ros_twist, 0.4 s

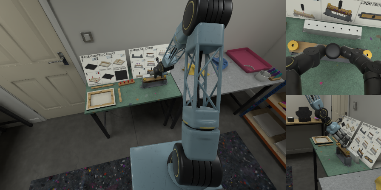R 834 -46 173, 60 7 -80, 16 -99 3, 22, tips 0 -25 175, 30 95 176, 0 20 177, -30 97 176. Camera 14 193 955, 60 -8 -80, -14 -99 0

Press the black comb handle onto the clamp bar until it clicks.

twist: {linear: {x: 0.016, y: 0.005, z: -0.019}, angular: {x: 0.00, y: 0.00, z: 0.00}}
gripper: {position: 0.008}
thumb: {thumb_x: 0.000, thumb_y: 0.000, thumb_z: 0.000}
index: {index_x: 0.000, index_y: 0.000, index_z: 0.000}
middle: {middle_x: 0.000, middle_y: 0.000, middle_z: 0.000}
ring: {ring_x: 0.000, ring_y: 0.000, ring_z: 0.000}
